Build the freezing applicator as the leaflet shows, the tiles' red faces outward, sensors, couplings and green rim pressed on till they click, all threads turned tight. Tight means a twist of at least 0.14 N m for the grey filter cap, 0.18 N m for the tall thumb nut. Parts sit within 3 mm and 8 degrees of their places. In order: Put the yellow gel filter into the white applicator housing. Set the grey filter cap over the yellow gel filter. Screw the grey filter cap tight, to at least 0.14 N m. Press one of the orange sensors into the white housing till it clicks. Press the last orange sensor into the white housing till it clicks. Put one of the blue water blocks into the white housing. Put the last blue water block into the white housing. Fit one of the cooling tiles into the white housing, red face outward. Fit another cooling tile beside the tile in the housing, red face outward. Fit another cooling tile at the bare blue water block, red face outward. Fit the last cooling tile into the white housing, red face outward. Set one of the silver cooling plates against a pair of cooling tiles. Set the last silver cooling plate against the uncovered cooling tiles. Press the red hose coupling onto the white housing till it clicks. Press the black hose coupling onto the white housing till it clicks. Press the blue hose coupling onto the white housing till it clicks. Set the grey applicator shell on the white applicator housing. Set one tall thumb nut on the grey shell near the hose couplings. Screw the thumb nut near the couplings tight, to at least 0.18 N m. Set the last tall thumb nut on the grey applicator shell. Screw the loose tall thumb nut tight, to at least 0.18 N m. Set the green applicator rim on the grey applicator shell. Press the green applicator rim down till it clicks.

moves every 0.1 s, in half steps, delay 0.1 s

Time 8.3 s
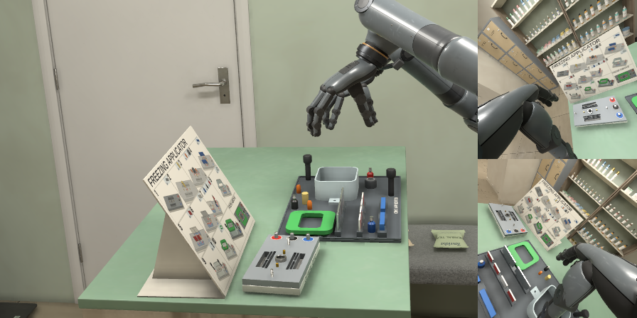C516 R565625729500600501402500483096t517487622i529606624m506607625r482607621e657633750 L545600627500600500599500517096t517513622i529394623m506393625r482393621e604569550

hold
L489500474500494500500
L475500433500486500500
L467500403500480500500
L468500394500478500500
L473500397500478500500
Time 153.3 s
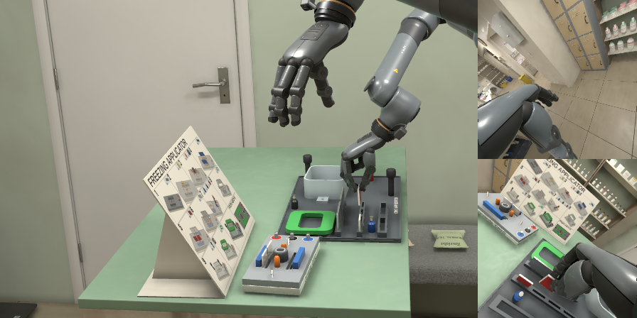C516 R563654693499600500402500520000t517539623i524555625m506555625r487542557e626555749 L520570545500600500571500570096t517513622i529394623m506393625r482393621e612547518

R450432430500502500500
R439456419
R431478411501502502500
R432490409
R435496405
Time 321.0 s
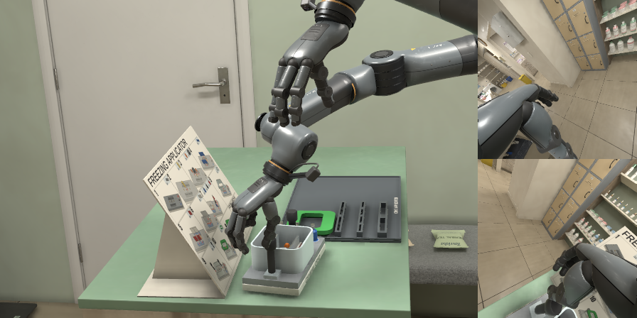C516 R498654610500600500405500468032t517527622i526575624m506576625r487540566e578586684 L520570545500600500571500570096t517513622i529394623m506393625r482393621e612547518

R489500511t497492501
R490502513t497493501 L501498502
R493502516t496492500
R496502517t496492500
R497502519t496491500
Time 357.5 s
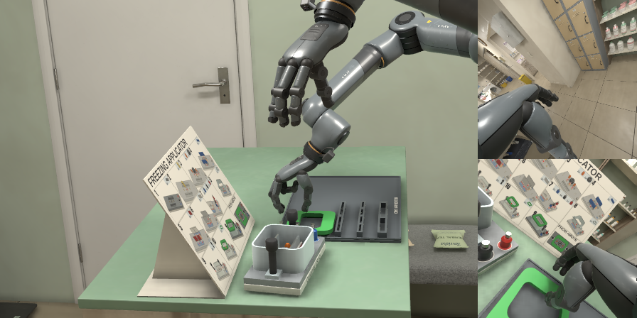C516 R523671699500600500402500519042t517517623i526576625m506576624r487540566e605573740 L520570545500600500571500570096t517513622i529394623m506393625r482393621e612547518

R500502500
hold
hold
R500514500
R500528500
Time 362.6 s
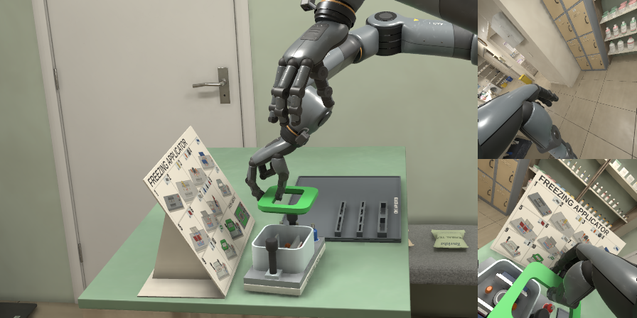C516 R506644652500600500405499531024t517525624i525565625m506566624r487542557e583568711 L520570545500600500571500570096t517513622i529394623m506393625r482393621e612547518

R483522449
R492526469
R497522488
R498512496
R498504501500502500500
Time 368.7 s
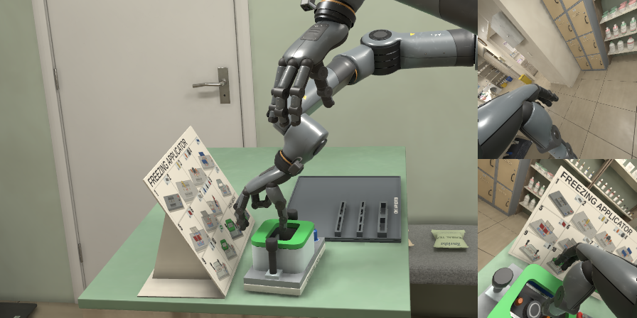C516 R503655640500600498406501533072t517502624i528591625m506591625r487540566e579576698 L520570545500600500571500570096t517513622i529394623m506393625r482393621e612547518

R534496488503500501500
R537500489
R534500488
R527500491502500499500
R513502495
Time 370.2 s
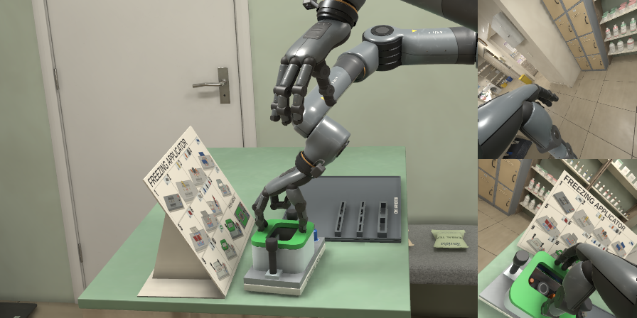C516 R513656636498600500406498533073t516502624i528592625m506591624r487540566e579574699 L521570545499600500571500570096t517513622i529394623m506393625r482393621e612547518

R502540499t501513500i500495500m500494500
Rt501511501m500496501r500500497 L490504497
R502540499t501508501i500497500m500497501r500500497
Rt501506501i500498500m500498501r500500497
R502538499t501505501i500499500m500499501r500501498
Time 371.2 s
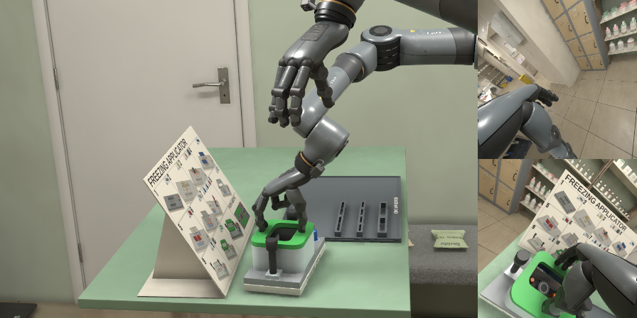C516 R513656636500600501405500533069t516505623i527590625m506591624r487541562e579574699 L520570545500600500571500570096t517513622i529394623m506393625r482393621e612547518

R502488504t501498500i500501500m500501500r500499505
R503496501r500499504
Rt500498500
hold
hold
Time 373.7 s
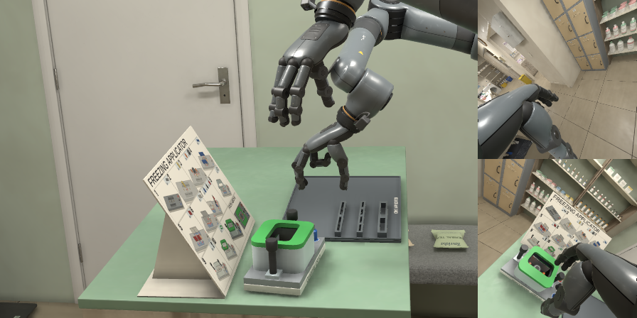C516 R535633635499600500405499533071t517503624i528591625m506590625r487540567e584558709 L520570545500600500571500570096t517513622i529394623m506393625r482393621e612547518

hold
hold
hold
hold
hold
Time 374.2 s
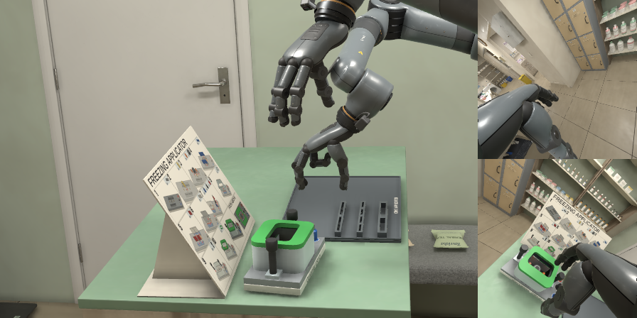C516 R535633635500600500405499533071t517503623i528591625m506590625r487540567e584558709 L520570545500600500571500570096t517513622i529394623m506393625r482393621e612547518

done
